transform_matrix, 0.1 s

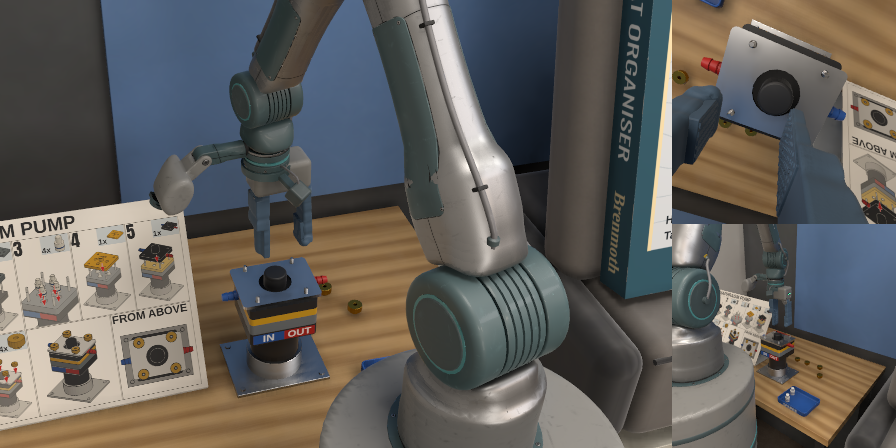R 467 136 237, 1 -1 -100, -15 99 -1, 46. Base. Camera -619 366 1086, 77 -24 -59, -26 -96 5
matrix: -0.988 -0.153 0.006 0.467 -0.153 0.988 -0.010 0.136 -0.005 -0.011 -1.000 0.237; gripper: 0.046
base: 0.000 0.000 0.000

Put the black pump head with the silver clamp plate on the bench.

matrix: -0.997 -0.075 0.005 0.460 -0.075 0.997 0.001 0.144 -0.005 0.001 -1.000 0.229
base: 0.000 0.000 0.001
